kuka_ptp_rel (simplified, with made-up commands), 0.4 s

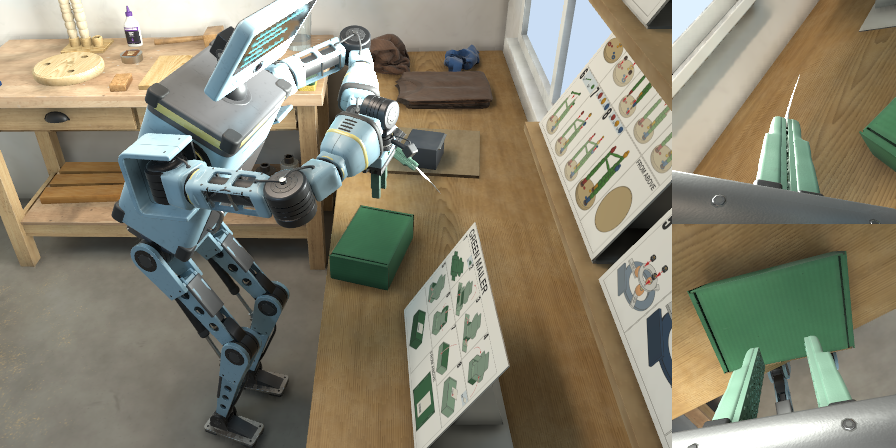R joints 123 13 -76 86 -85 105 -105, 503 -22 1036, -1 1 -100, -2 -100 -1, 36. L joints 138 57 -125 137 6 -54 51, 537 179 994, 88 -31 -36, -48 -53 -70, 0. Torso joints 393. Base. Camera 916 -1368 1938, -30 76 -58, 94 34 -4

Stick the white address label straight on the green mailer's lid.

R: PTP_REL {A1 -0.19, A2 0.03, A3 -0.11, A4 0.08, A5 -0.07, A6 -0.13, A7 0.02}
L: PTP_REL {A1 -2.51, A2 -3.68, A3 1.54, A4 -2.50, A5 -5.59, A6 22.01, A7 -2.97}
SET_torso({t1 1.3})
